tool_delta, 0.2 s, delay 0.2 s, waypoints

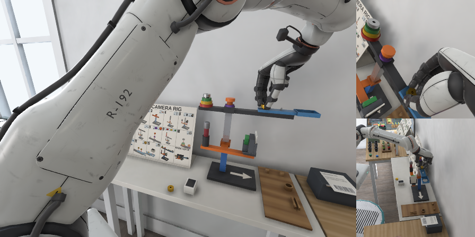R 328 126 579, -3 100 1, -14 -1 99, 13, tips 27 48 177, 30 87 178, 6 78 177, -14 59 88, -31 57 79. Camera 481, 0 31 95, 100 -1 0

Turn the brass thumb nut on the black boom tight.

R501500499500500500505t505497500i499505500m493502501r500500500l501500500
